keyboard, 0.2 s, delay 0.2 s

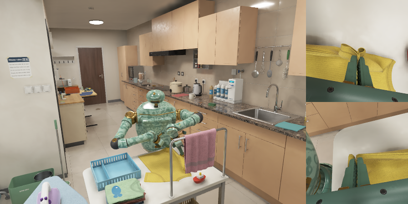R 104 765 1586, 70 62 35, 45 0 -90, 4. L 194 713 1355, 35 93 8, 24 0 -97, 4. Base. Camera 824, -1 22 97, 100 3 0

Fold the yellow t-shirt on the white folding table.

R> d2 f1 i1 z2 L> d8 f1 w4 k2 q2 j1
